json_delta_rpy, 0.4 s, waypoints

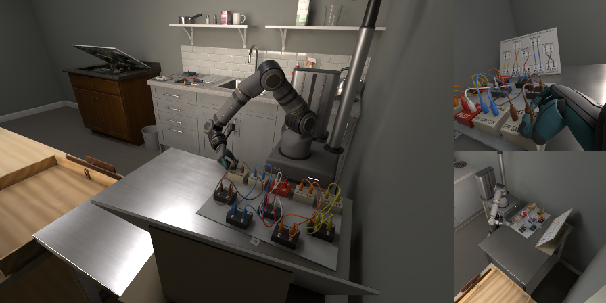R 368 -155 150, 2 83 -56, 100 1 4, 1, tips 16 29 90, 16 48 92, 5 38 53. Base. Camera 1019 142 621, -78 -40 -49, -46 89 1

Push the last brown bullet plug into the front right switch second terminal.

{"arm": {"position": {"x": -0.3, "y": 0.3, "z": -7.2}, "rotation": {"roll": 0.3, "pitch": -3.6, "yaw": 0.0}, "grip": 0.00, "thumb": {"thumb_x": 0.8, "thumb_y": 18.5, "thumb_z": -11.0}, "index": {"index_x": 3.8, "index_y": -18.1, "index_z": -13.2}, "middle": {"middle_x": 0.0, "middle_y": -0.5, "middle_z": 0.1}}}
